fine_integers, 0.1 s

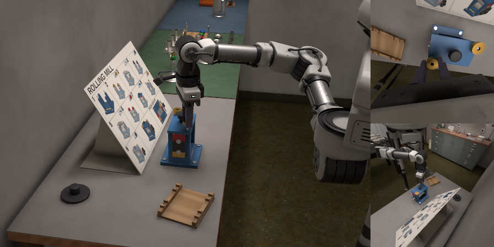R 685 -120 165, 0 0 -100, 62 -79 0, 27. Base. Camera 227 910 788, 36 -79 -49, -91 -42 1
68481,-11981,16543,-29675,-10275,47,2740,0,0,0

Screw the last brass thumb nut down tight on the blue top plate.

68476,-11977,15903,-29681,-10259,51,148,7,-12,0
